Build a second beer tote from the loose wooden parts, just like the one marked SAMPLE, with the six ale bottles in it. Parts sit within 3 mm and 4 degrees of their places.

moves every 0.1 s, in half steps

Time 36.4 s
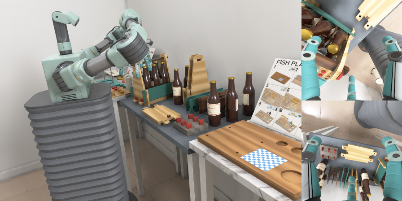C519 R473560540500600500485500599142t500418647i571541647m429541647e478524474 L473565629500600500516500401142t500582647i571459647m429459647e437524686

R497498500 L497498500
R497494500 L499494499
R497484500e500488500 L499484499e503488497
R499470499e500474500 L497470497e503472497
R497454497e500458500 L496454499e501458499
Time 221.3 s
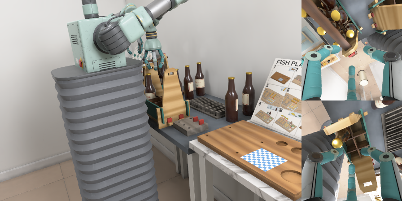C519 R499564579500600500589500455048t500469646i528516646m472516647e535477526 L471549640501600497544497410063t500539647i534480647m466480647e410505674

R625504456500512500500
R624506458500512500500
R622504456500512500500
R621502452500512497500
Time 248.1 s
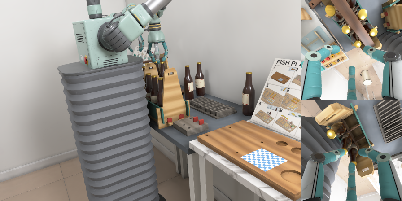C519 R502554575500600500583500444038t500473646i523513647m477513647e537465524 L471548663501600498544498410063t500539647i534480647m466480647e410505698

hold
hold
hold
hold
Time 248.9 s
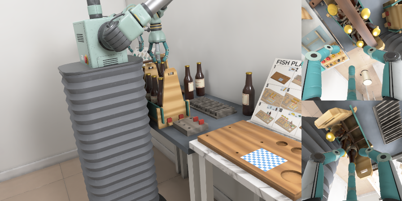C519 R505555576500600500583500444041t500471647i525514647m476514647e537466523 L471549664501600497544497410063t500539647i534480647m466480647e410505698

R603514477t500496500i504502500
R620516471503496497500
R627520466
R628520468501496496500
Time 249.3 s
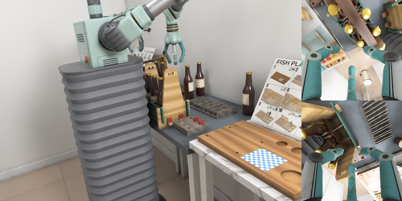C519 R526558571501600501584500445047t500468646i528516647m473516647e541471509 L471549664501600497544497410063t500539647i534480647m466480647e410505698

R627520469
R627518472501498496500
R627518472501498496500e509524470
R627520472501496496500
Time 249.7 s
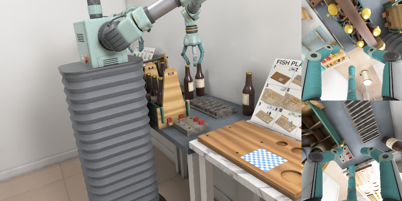C519 R550562566503600502584499447047t500468646i528516647m473516647e543476500 L471549664501600497544497410063t500539647i534480647m466480647e410505698

R628520470501496496500
R628518470501496496500e518548487
R628516470e520552494
R627518469501498496500
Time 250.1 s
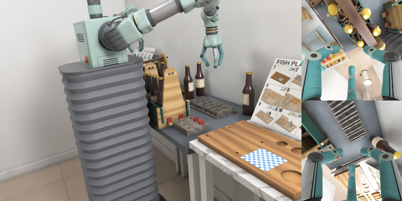C519 R574566561504600502586498448047t500468646i528516647m473516647e546483497 L471549664501600497544497410063t500539647i534480647m466480647e410505698

R628518470501496496500
R627518472500496494500
R627516472501496496500
R622516473501498496500
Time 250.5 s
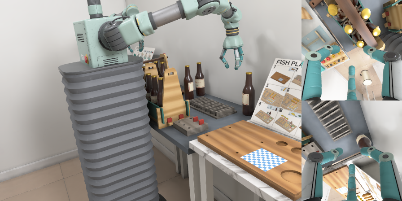C519 R598570556505600503587497450047t500468646i528516647m473516647e549491501 L471549664501600497544497410063t500539647i534480647m466480647e410505698

R606514474501498496500
R583510480501498496500
R548504488501498496500
hold
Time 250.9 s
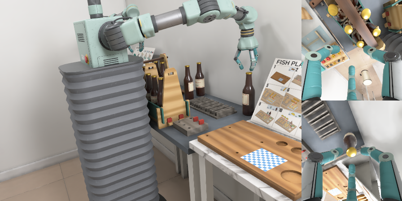C519 R612572553507600504587496451047t500468646i528516647m473516647e551498509 L471549664501600497544497410063t500539647i534480647m466480647e410505698

hold
hold
hold
R497498497
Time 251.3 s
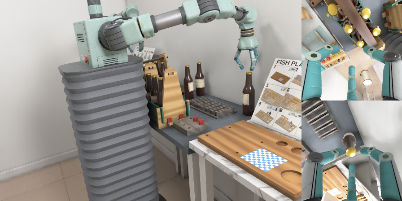C519 R612572553508600504587495451047t500468646i528516647m473516647e551498509 L471549664501600497544497410063t500539647i534480647m466480647e410505698

hold
R497498500
R496498502
hold
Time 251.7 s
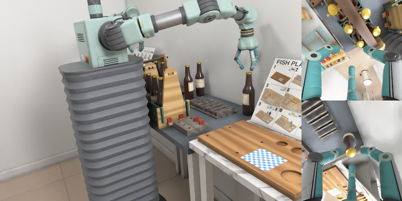C519 R612572554508600504587495451047t500468646i528516647m473516647e551498509 L471549664501600497544497410063t500539647i534480647m466480647e410505698

hold
hold
R496522496
R497544494
R497556494
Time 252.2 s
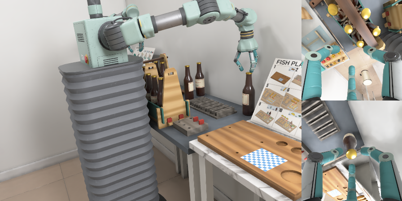C519 R611575554508600504587495451047t500468646i528516647m473516647e552501509 L471549664501600497544497410063t500539647i534480647m466480647e410505698

R498546496
R497528497
hold
hold
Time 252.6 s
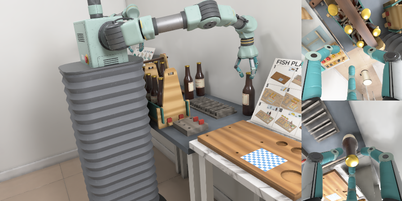C519 R612582553507600504587495451047t500468646i528516647m473516647e552504510 L471549664501600497544497410063t500539647i534480647m466480647e410505698

hold
hold
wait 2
Rt500505500i495497500m505497500
hold
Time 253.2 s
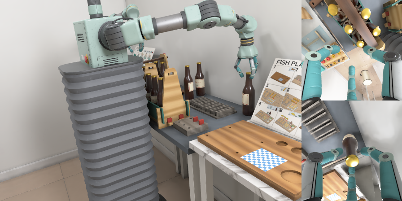C519 R612582553508600504587495451046t500469646i527515647m474516647e552504510 L471549664501600497544497410063t500539647i534480647m466480647e410505698

Rt500505500m505497500
Rt500505500i495497500m505496500
Rt500505500i495497500m505497500
Rt500505500i495497500m505497500
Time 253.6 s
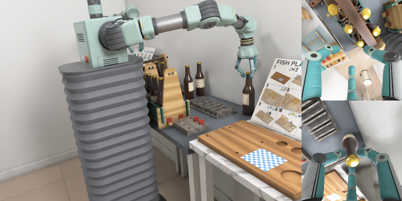C519 R612582553508600504587495451031t500476646i521512647m480512647e552504510 L471549664501600497544497410063t500539647i534480647m466480647e410505698

Rt500505500i495497499m506497499
Rt500505500i495497500m501499499
Rt500501500i499500500m502499499
Rt500511495i485492493m516491492
Rt500519489i475486483m528484482
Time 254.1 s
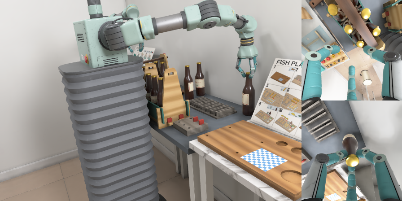C519 R612582553508600504587495451025t500480647i518510647m481511647e552504509 L471549664501600497544497410063t500539647i534480647m466480647e410505698

Rt500521489i474485482m529483481
hold
Rt500519490
Rm527484482
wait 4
R496494499
hold
hold
hold
R493468499
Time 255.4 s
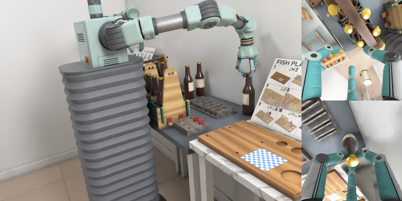C519 R611582553507600504587495451022t500481646i516509646m483510646e552504509 L471549664501600497544497410063t500539647i534480647m466480647e410505698

R482442502500498500500
R452426512501492499500t500522487i471484479m531483478
R416426522500486500500t500525485i468482476m533481475
R392438529500482500500t500527483i466481472m536480471
